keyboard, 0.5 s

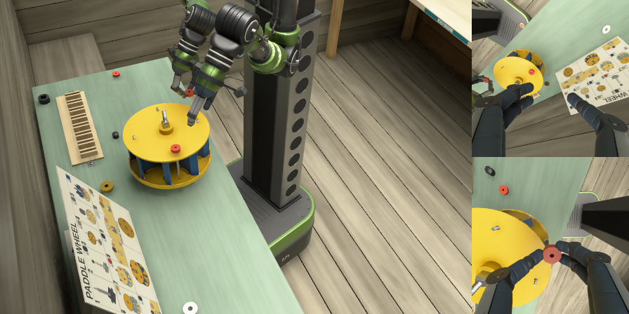R -156 1013 1289, 0 100 1, 72 -1 70, 18, tips 0 -18 144, 12 16 146, -12 19 146. L -96 800 941, -32 94 11, -34 0 -94, 51, tips 0 35 145, 12 -34 146, -12 -33 147. Base. Camera 1230, 0 71 70, 100 1 0

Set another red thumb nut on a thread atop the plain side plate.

R> d29 r1 s78 q6 x15 thumb 0 -1 2 index 0 1 1 middle 0 1 1 L> s1
